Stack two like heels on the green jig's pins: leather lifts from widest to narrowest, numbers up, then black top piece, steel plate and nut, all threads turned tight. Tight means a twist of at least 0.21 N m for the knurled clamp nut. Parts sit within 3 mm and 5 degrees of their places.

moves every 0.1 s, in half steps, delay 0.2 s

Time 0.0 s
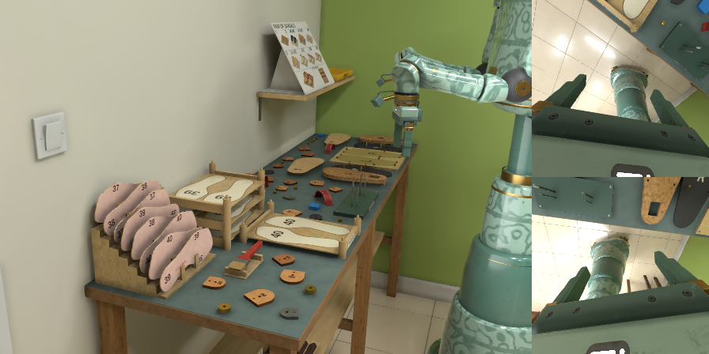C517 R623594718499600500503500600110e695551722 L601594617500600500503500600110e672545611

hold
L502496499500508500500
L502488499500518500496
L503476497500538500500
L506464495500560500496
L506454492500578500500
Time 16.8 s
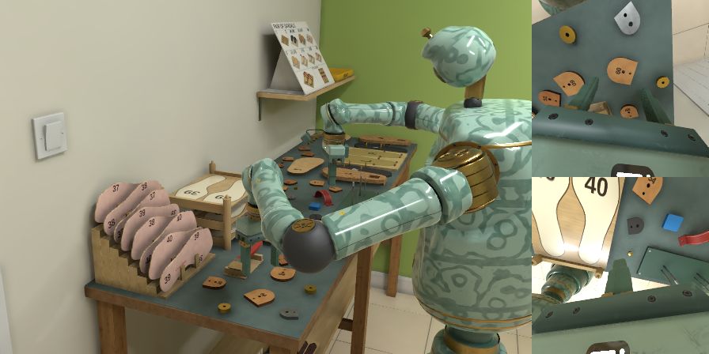C517 R557627646500600500495500600000e622577671 L504643526500600500421500439071e525595457

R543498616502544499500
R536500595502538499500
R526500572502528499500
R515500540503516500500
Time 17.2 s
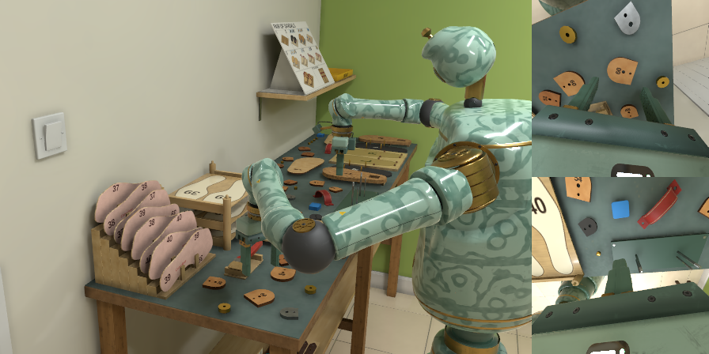C517 R566627671500600499527500596000e637576673 L504643526500600500421500439071e525595457

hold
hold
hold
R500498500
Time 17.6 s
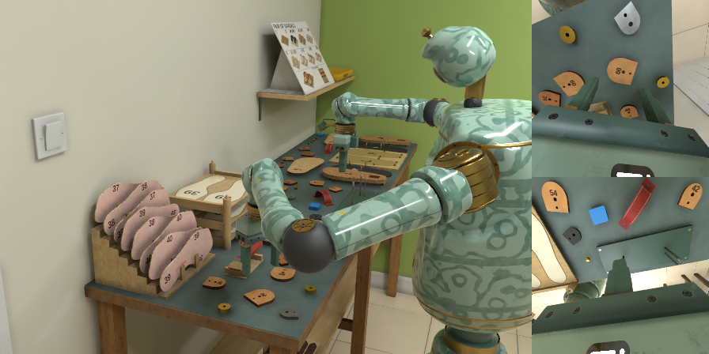C517 R568627678500600500537500593000e641575673 L504643526500600500421500439071e525595457

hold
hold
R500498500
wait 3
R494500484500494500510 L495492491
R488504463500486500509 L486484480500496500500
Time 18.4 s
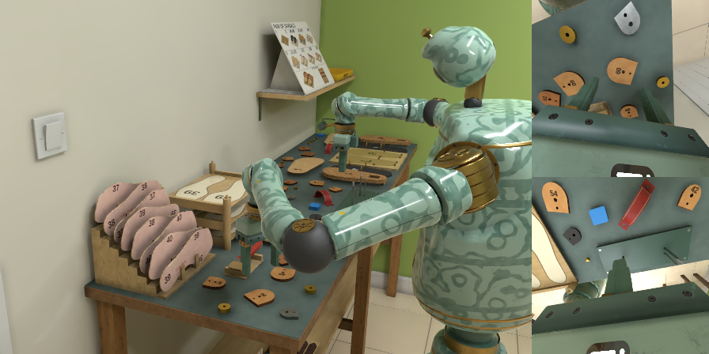C517 R568627678500600500537500593000e641575673 L504643526500600500421500439071e525595457

R474508435500476500500 L472472464500494500500
R464510410500466500506 L462462448500492500500
R457512390499458498500 L453454438500490500500
R452514378497454500507 L452450436500488500500
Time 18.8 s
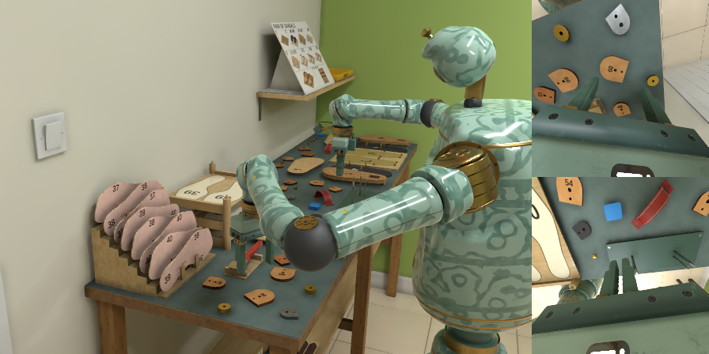C517 R564628669500600501525499597012e638576673 L500639521500600500423500436071e525593455

R450516375498452501500 L458456444500490500500
R448516373498452501508 L468466459498494501500
R451516374500452500500 L484482477
R451514374500452500507 L494494492500498500500
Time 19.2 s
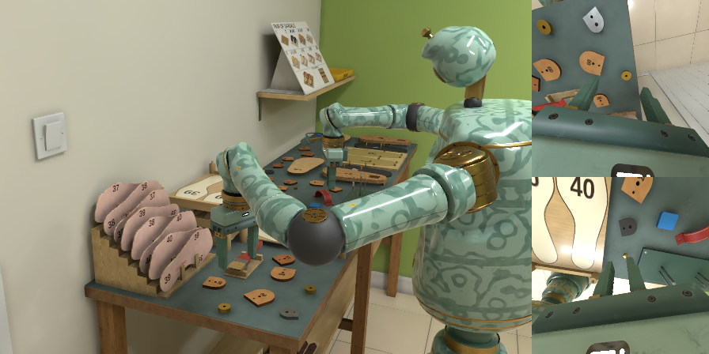C517 R554631644500600501492499600030e624579671 L491630509500600500428500431071e527587448

R450514375498452501500 L499500498
R448514373497452500507
R450516375497452500500
R450516375498452501508
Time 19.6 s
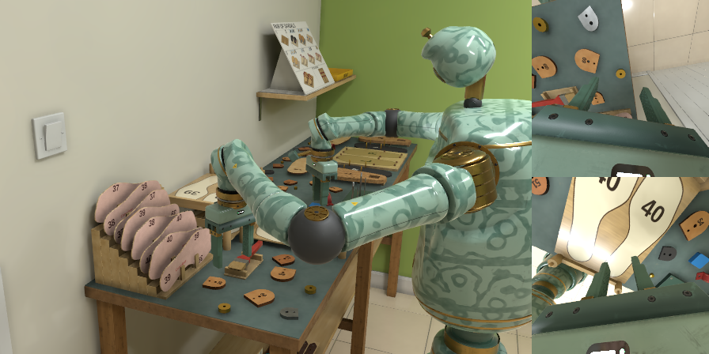C517 R544635618500600500458500591044e604583663 L489628507500600500428500430071e527585447

R450516375498452501500
R448514373498454501507
R450514375498454501500e427528397
R450516375500452503507
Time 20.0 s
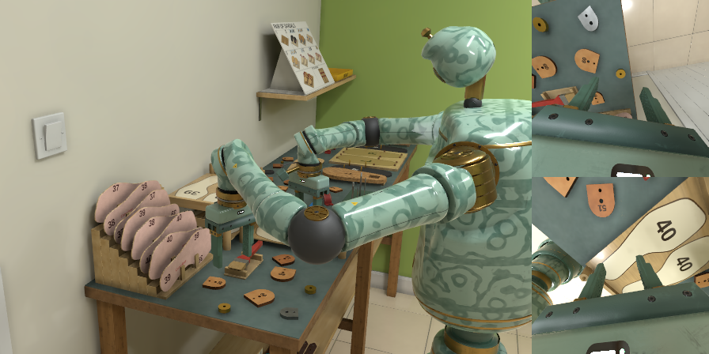C517 R533638592501600500430501571059e584586648 L489628507500600500428500430071e527585447

R451516379500452503500
R453512385497456503504
R460510403497464503500
R469508426498472501500
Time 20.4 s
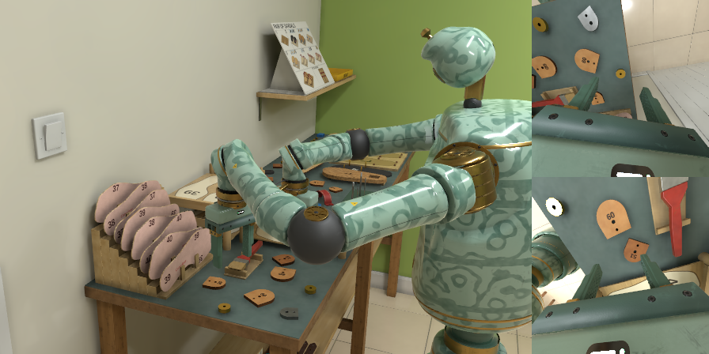C517 R523641566501600501410500544070e570591625 L489628507500600500428500430071e527586447

R483506462
R494502490500496503500
hold
L503498500
